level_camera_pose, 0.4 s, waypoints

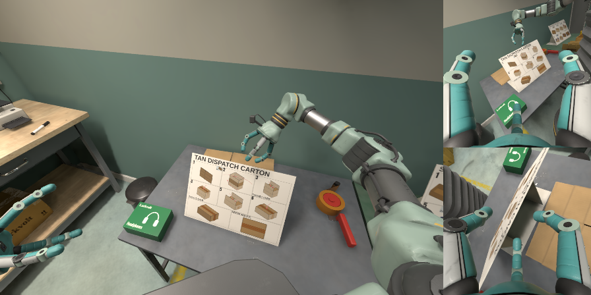R 112 461 500, -59 76 -28, 27 51 82, 73, tips 0 -55 147, 34 20 147, -34 20 147. L -358 381 187, 81 8 58, 58 -27 -77, 142, tips 0 82 147, 71 -41 147, -71 -41 147. Base. Head -18 40. Camera 760, 0 65 76, 100 0 0
R528615375441576472527551582073t500500500i500500500m500500500 L410595297581508558558473423142t500500500i500500500m500500500 B500500500 E500500

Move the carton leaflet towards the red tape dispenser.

R518630369441576473527550582073
